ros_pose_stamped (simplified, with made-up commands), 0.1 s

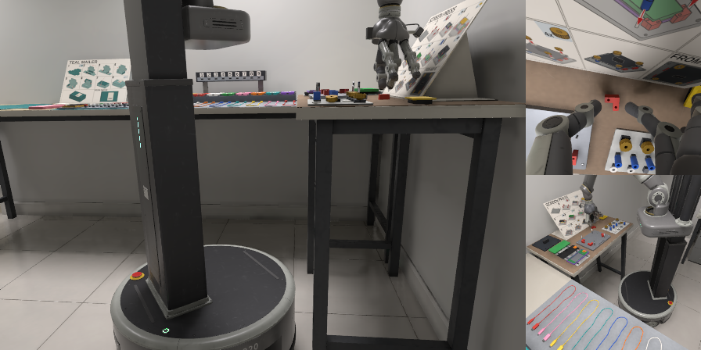R 502 -278 902, -2 -5 -100, -49 -87 5, 40, tips 0 -32 176, 30 124 157, 0 30 178, -30 124 157. Base. Camera -380 -998 909, 51 82 -26, 85 -53 -2
pose: {position: {x: 0.5022, y: -0.2777, z: 0.9023}, orientation: {x: 0.966, y: -0.256, z: -0.004, w: 0.025}}
gripper: {position: 0.0396}
thumb: {thumb_x: 0.0000, thumb_y: -0.0324, thumb_z: 0.1756}
index: {index_x: 0.0303, index_y: 0.1244, index_z: 0.1570}
middle: {middle_x: 0.0000, middle_y: 0.0304, middle_z: 0.1782}
ring: {ring_x: -0.0303, ring_y: 0.1241, ring_z: 0.1572}
base: {forward: 0.0000, left: 0.0000, turn_left: 0.000}

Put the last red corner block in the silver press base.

pose: {position: {x: 0.5027, y: -0.2768, z: 0.8832}, orientation: {x: 0.965, y: -0.260, z: -0.008, w: 0.025}}
gripper: {position: 0.0399}
thumb: {thumb_x: 0.0000, thumb_y: -0.0321, thumb_z: 0.1756}
index: {index_x: 0.0303, index_y: 0.1240, index_z: 0.1575}
middle: {middle_x: 0.0000, middle_y: 0.0305, middle_z: 0.1775}
ring: {ring_x: -0.0303, ring_y: 0.1236, ring_z: 0.1576}
